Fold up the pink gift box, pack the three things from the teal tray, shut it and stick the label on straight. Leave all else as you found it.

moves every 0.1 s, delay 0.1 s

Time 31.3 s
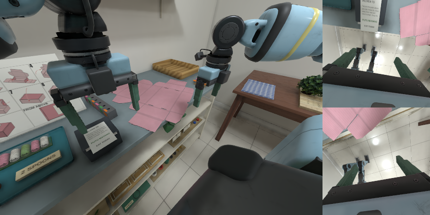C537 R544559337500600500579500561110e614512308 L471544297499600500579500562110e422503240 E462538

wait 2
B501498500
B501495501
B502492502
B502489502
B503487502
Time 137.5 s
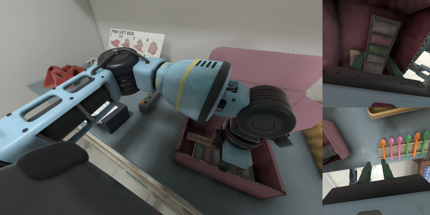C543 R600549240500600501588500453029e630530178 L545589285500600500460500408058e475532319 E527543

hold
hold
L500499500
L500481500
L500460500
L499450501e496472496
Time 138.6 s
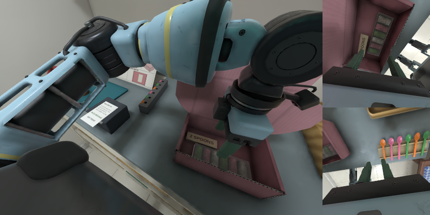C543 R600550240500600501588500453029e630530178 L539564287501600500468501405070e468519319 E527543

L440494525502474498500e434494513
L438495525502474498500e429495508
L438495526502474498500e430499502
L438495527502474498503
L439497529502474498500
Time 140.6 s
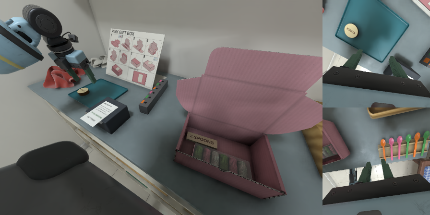C543 R600550240500600501588500453029e630530178 L412562364501598518599502483078e370538296 E527543

L444503541502481499500e506495507
L448503539502481500500e510495511
L468503524502488500500e507497507
L490501509
hold
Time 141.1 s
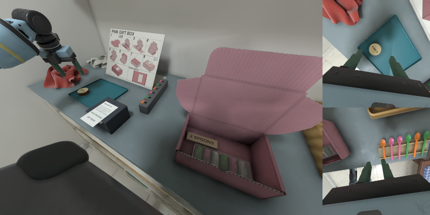C543 R600550240500600501588500453029e630530178 L388564381499598520599499511078e373537299 E527543

L500500501500500501500
L500500501
hold
L500503500500502500500
L501522499500510500500
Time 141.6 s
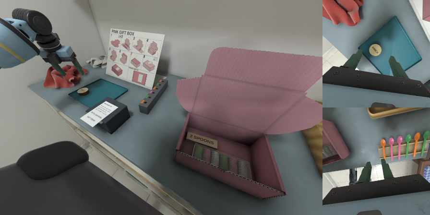C543 R600550240500600501588500453029e630530178 L388564381498598521599500511078e373536299 E527543

L502541498500518500500
L501545497500517500500
L501540498500512500500
L501534499500506499500
L500529499500502499496
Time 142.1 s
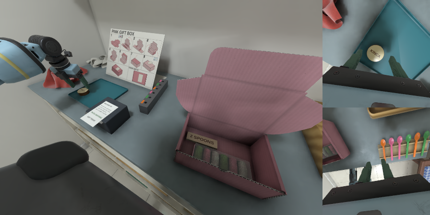C543 R600550240500600501588500453029e630530178 L389584380502598520599500486078e369541295 E527543

L500517500
L500505500500500500496
hold
L500499500501500500496
hold
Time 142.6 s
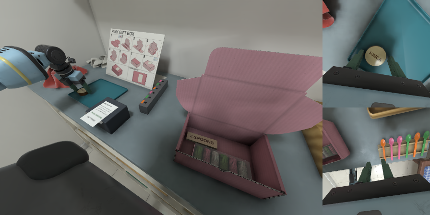C543 R600550240500600501588500453029e630530178 L389590380503598520599500486070e369542294 E527543

L500500500500500500496
hold
L500500500500500500496
hold
L500500500500500500496
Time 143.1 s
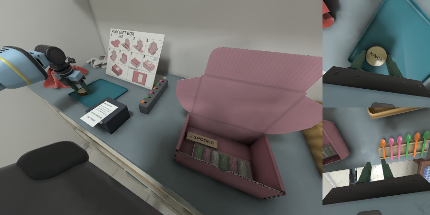C543 R600550240500600501588500453029e630530178 L389590380503598521599500486058e368542294 E527543

hold
L500500500500500500496
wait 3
L500477500
L500454500
L503446498
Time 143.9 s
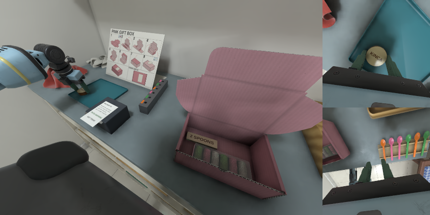C543 R600550240500600501588500453029e630530178 L389586380503598521599500486055e369542294 E527543

L508451495
L518463488500501501500
L529475480500502501500
L540486471499502500500
L549495465499503499500
